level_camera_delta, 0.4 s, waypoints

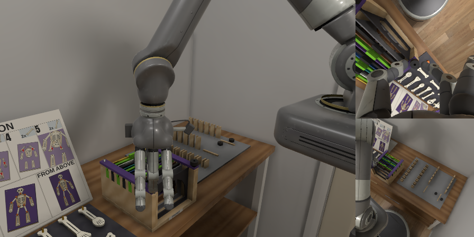R -51 402 629, 0 100 -3, 13 -3 -99, 32, tips 0 -29 176, 30 125 157, 0 26 178, -30 124 157. Base. Camera 559, 1 35 94, 100 -4 0

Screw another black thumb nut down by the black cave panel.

R500500500500407500499t500500500i500500500m500500500r500500500 B500500500
